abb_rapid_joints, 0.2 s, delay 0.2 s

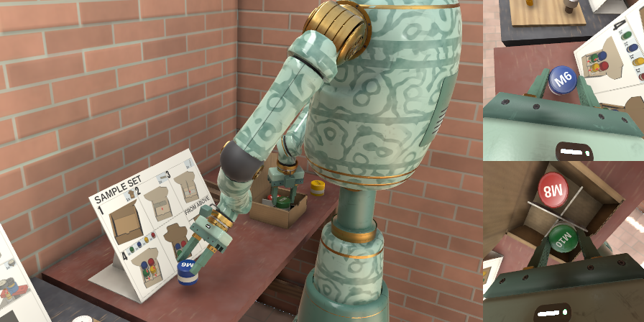R joints 42 26 -106 86 54 -74 -29, 287 -145 77, 10 -10 -99, -71 -71 0, 52. L joints 27 30 -87 74 35 -105 -4, 327 341 88, 28 69 -67, 93 -37 1, 53. Torso joints 577. Base. Camera -297 1161 784, 46 -81 -37, -86 -50 1
T_ROB_R: MoveAbsJ [42.5,25.7,-105.5,86.2,54.4,-74.3,-28.6], vmax, fine, tool0;
T_ROB_R: g_MoveTo 52.5;
T_ROB_L: MoveAbsJ [27.2,30.4,-86.6,73.8,35.4,-105.2,-3.8], vmax, fine, tool0;
T_ROB_L: g_MoveTo 53.2;
Set_torso [577.2];
Set_base [0.0,0.0,0.0];

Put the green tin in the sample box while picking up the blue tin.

T_ROB_R: MoveAbsJ [41.1,24.2,-105.7,83.7,52.8,-72.8,-28.8], vmax, fine, tool0;
T_ROB_R: g_MoveTo 42.5;
T_ROB_L: MoveAbsJ [27.1,30.4,-86.5,73.9,35.4,-105.4,-3.7], vmax, fine, tool0;
T_ROB_L: g_MoveTo 43.2;
